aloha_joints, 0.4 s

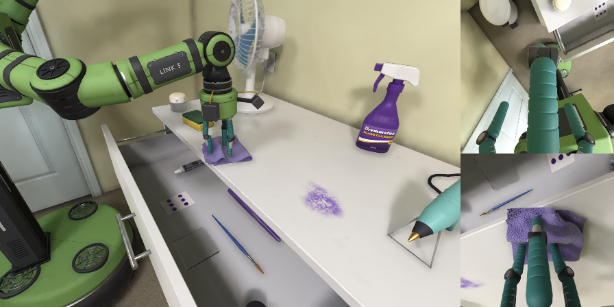R joints 68 61 -45 58 66 -102 160, 506 -543 231, 5 -2 -100, -17 98 -3, 46. L joints 138 -10 -109 33 140 -115 47, 452 -31 561, 0 0 -100, 0 -100 0, 102. Torso joints 596. Camera 240 -963 515, 49 70 -52, 83 -56 3
[2.413, -0.177, -1.903, 0.581, 2.436, -2.010, 0.816, 1.00, 1.190, 1.061, -0.792, 1.019, 1.160, -1.781, 2.796, 0.45, 0.596]

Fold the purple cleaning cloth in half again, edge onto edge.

[2.413, -0.178, -1.903, 0.579, 2.436, -2.011, 0.816, 1.00, 1.187, 1.055, -0.795, 1.007, 1.158, -1.780, 2.791, 0.33, 0.596]
